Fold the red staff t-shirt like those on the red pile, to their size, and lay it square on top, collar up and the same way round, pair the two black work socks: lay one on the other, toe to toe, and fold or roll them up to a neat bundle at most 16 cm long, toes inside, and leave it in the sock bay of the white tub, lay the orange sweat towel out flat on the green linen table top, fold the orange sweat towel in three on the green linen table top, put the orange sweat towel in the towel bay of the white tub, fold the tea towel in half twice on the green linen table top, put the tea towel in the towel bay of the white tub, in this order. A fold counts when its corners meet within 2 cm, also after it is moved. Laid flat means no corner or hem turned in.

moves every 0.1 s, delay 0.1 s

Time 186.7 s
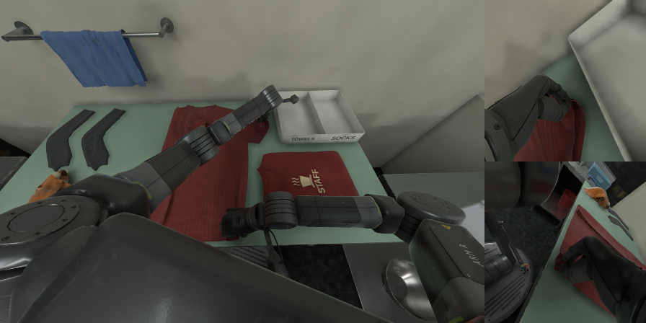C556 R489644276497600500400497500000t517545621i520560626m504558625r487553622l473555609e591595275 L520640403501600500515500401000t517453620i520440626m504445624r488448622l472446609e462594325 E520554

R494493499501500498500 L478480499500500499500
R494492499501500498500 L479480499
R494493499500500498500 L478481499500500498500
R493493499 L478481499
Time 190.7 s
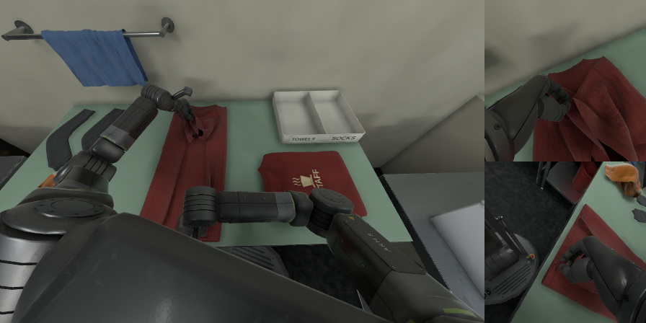C556 R463640276530596501404530500000t517545622i521560626m505558625r487552622l473554609e547605281 L434635400525597501514497401000t517453621i520440626m505445624r488448622l472447609e394595304 E520554

R499501499 L496507499501500499500
hold
L501499499500500500500
L501499499
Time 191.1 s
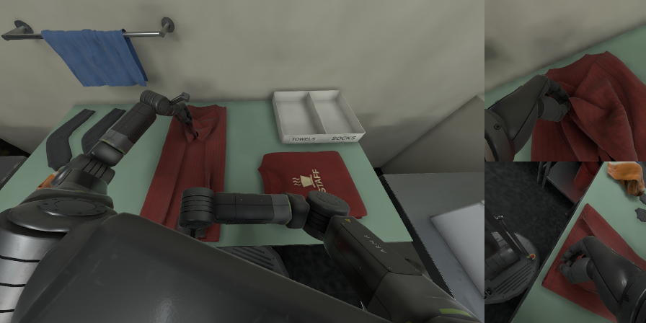C556 R462641275531595501405531500000t517545622i521560626m505558625r487552622l473554609e546606280 L432639400526596501514498401000t517453621i520440626m505445624r488448622l472447609e393596302 E520554

hold
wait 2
R502499500 L502499499
L503498499
R502499500
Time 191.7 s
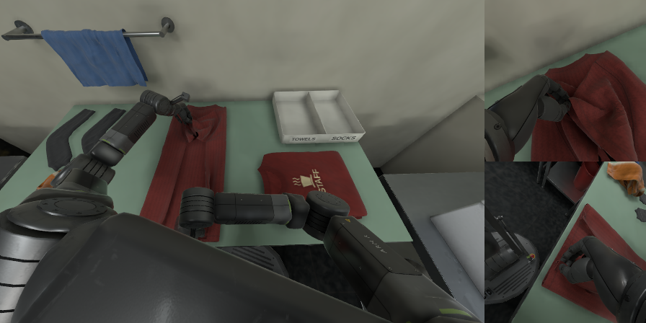C556 R462641275531595501405531500000t517545622i521560626m505558625r487552622l473554609e546606280 L432639400526597501514497401000t517453621i520440626m505445624r488448622l472447609e394596302 E520554

hold
L501499500
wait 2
R500498499 L500499499
R498497499500500501500 L499498499
